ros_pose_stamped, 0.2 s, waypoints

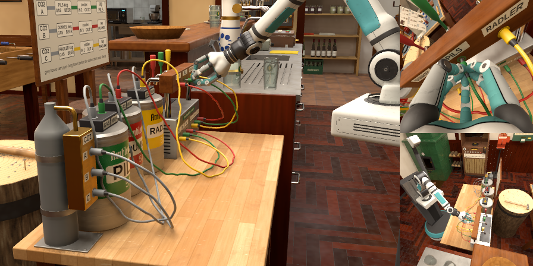R 761 53 265, 76 33 -57, -51 -24 -82, 9, tips 0 -13 143, 12 -4 144, 9 8 144, -9 8 144, -12 -5 143. Base. Camera -279 1492 547, 56 -79 -27, -82 -58 0
pose: {position: {x: 0.7607, y: 0.0534, z: 0.2652}, orientation: {x: -0.743, y: 0.480, z: -0.258, w: 0.388}}
gripper: {position: 0.0089}
thumb: {thumb_x: 0.0000, thumb_y: -0.0130, thumb_z: 0.1433}
index: {index_x: 0.0119, index_y: -0.0042, index_z: 0.1435}
middle: {middle_x: 0.0091, middle_y: 0.0080, middle_z: 0.1439}
ring: {ring_x: -0.0091, ring_y: 0.0081, ring_z: 0.1437}
little: {little_x: -0.0117, little_y: -0.0046, little_z: 0.1430}
base: {forward: 0.0000, left: 0.0000, turn_left: 0.000}

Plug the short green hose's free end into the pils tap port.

pose: {position: {x: 0.7613, y: 0.0533, z: 0.2656}, orientation: {x: -0.743, y: 0.480, z: -0.259, w: 0.388}}
gripper: {position: 0.0000}
thumb: {thumb_x: 0.0000, thumb_y: -0.0060, thumb_z: 0.1387}
index: {index_x: -0.0016, index_y: 0.0007, index_z: 0.1344}
middle: {middle_x: -0.0028, middle_y: -0.0037, middle_z: 0.1338}
ring: {ring_x: 0.0028, ring_y: -0.0037, ring_z: 0.1336}
little: {little_x: 0.0010, little_y: 0.0006, little_z: 0.1343}
base: {forward: 0.0001, left: 0.0001, turn_left: 0.000}
